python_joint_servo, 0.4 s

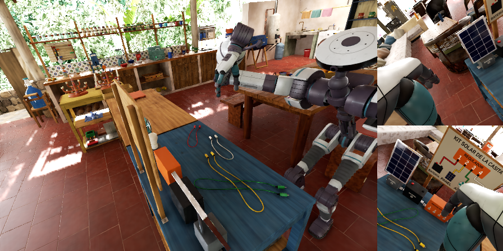R joints 138 57 -56 116 -95 105 -128, 637 -240 398, -1 1 -100, 100 7 -1, 64, tips 22 -2 153, 21 110 154, 8 54 93. L joints 117 59 -32 113 74 -113 39, 658 355 382, 0 0 -100, -100 0 0, 119, tips 21 14 152, 30 -130 154, 6 -130 154. Torso joints 277. Base. Camera 1157 395 676, -37 -79 -48, -87 48 -11
right.servo_j([2.401, 0.992, -0.984, 2.033, -1.663, 1.826, -2.231])
right.gripper.move(0.064)
right.move_thumb(0.022, -0.002, 0.153)
right.move_index(0.021, 0.110, 0.154)
right.move_middle(0.008, 0.054, 0.093)
left.servo_j([2.039, 1.023, -0.555, 1.968, 1.297, -1.965, 0.685])
left.gripper.move(0.119)
left.move_thumb(0.021, 0.014, 0.152)
left.move_index(0.030, -0.130, 0.154)
left.move_middle(0.006, -0.130, 0.154)
torso.move(0.277)
base.move(0.000, 0.000, 0.000)

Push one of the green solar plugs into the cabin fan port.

right.servo_j([2.309, 0.960, -1.060, 2.138, -1.681, 1.652, -2.205])
right.gripper.move(0.040)
right.move_thumb(0.022, 0.014, 0.150)
right.move_index(0.024, 0.093, 0.137)
left.servo_j([2.043, 1.022, -0.554, 1.968, 1.298, -1.968, 0.685])
torso.move(0.275)
